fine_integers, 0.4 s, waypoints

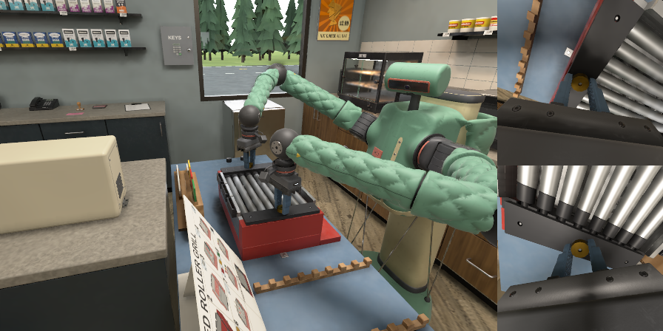R 737 -126 156, 0 0 -100, 82 58 0, 28. L 738 234 158, 0 0 -100, 25 -97 0, 29. Base. Camera 1038 898 613, -26 -88 -40, -96 28 0
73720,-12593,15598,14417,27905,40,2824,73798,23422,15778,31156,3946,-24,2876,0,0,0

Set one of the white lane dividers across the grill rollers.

73757,-12556,15569,14518,27865,36,4224,73801,23387,15703,31158,3828,-36,4176,6,0,1
